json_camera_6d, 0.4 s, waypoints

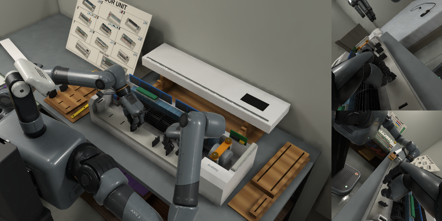R 28 135 1215, -5 68 73, -80 -47 38, 15, tips 16 31 123, 25 63 125, 6 62 124, -13 40 67. L -132 58 1467, 2 76 65, -76 -41 50, 0, tips 16 -39 123, 24 -53 125, 6 -54 124, -14 -43 56. Base. Camera 1165, 0 -72 -69
{"right": {"position": [0.028, 0.135, 1.215], "rotation": [-0.600, 0.563, -0.568, -0.798, -0.469, 0.378], "gripper": 0.015, "thumb": [0.016, 0.031, 0.123], "index": [0.025, 0.063, 0.125], "middle": [0.006, 0.062, 0.124], "ring": [-0.013, 0.040, 0.067]}, "left": {"position": [-0.132, 0.058, 1.467], "rotation": [-0.648, 0.505, -0.570, -0.761, -0.413, 0.500], "gripper": 0.000, "thumb": [0.016, -0.039, 0.123], "index": [0.024, -0.053, 0.125], "middle": [0.006, -0.054, 0.124], "ring": [-0.014, -0.043, 0.056]}, "base": [0.000, 0.000, 0.000]}

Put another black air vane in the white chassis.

{"right": {"position": [0.028, 0.135, 1.215], "rotation": [-0.600, 0.563, -0.568, -0.798, -0.469, 0.379], "gripper": 0.015, "thumb": [0.016, 0.030, 0.124], "index": [0.024, 0.063, 0.125], "middle": [0.006, 0.063, 0.124], "ring": [-0.013, 0.040, 0.067]}, "left": {"position": [-0.132, 0.064, 1.472], "rotation": [-0.648, 0.505, -0.570, -0.761, -0.412, 0.501], "gripper": 0.000, "thumb": [0.020, -0.062, 0.113], "index": [0.023, -0.039, 0.119], "middle": [0.006, -0.044, 0.120], "ring": [-0.014, -0.043, 0.056]}, "base": [0.000, 0.000, 0.000]}
